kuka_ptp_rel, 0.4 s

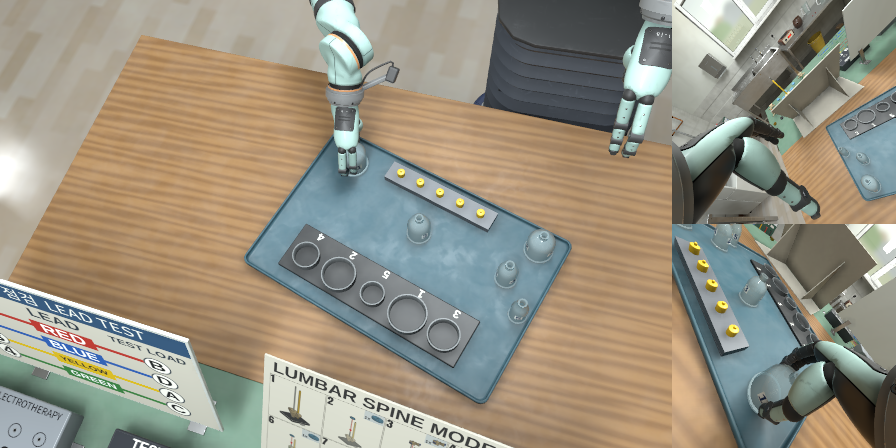R joints -1 59 -9 119 56 -67 47, 410 -359 37, 0 0 -100, 100 9 0, 46, tips 13 9 105, 20 68 106, 5 68 105. L joints 127 49 -86 100 116 -95 109, 495 24 415, 0 0 -100, -100 0 0, 81, tips 13 10 103, 18 -89 104, 3 -90 105. Torso joints 254. Camera 991 -110 1103, -37 -21 -90, -26 96 -11

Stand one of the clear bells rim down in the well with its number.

R: PTP_REL {A1 12.91, A2 -2.11, A3 -5.07, A4 -3.30, A5 3.54, A6 -8.77, A7 4.97}
R: GRIP(31.5)
R: SET_middle({middle_x 0.0, middle_y -1.0, middle_z -0.6})
L: PTP_REL {A1 -0.07, A2 -0.01, A3 0.01, A4 -0.08, A5 -0.03, A6 0.03, A7 -0.09}
